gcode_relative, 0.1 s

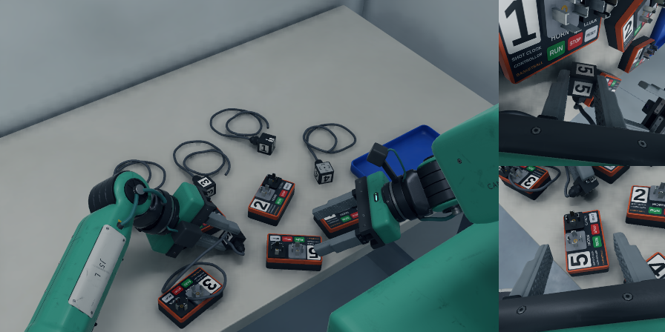R 464 -155 70, 51 64 -57, 79 -62 0, 66. L 569 -40 33, -25 -74 -63, -10 -63 77, 26. Camera -92 432 959, 57 -45 -69, -59 -81 3

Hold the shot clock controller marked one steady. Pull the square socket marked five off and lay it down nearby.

T2 G91 G1 X0.7 Y0.6 Z-0.5 A-1.0 B0.6 C-0.2 S0.0
